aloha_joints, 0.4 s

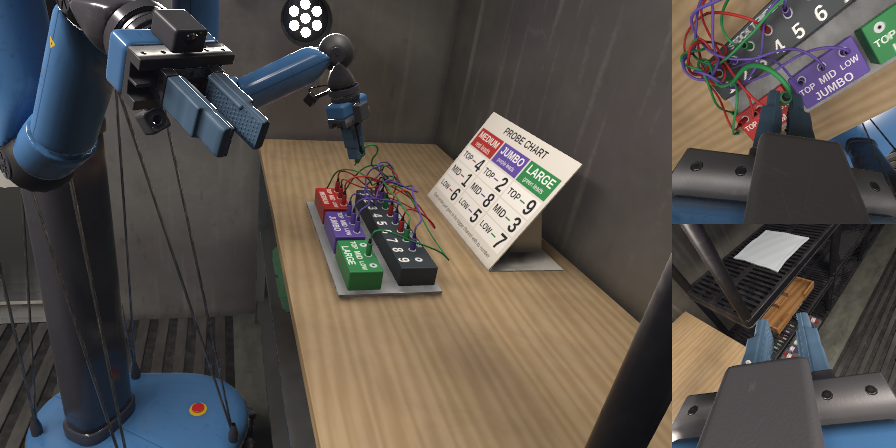R joints 17 0 143 0 -75 0, 524 -353 454, 89 -28 -37, -30 -95 0, 27. L joints 25 -10 130 0 -102 -38, 384 357 213, 27 13 -95, -20 -96 -19, 10. Torso joints 821. Base. Camera 752 -704 581, -32 84 -44, 91 40 10
[0.433, -0.176, 2.262, -0.002, -1.780, -0.664, 0.11, 0.297, 0.002, 2.502, -0.007, -1.307, 0.000, 0.29, 0.821, 0.000, 0.000, 0.000]

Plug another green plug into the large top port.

[0.156, -0.329, 2.259, -0.088, -1.364, 0.004, 0.01, 0.297, 0.002, 2.501, -0.006, -1.307, 0.000, 0.29, 0.821, 0.000, 0.000, 0.000]
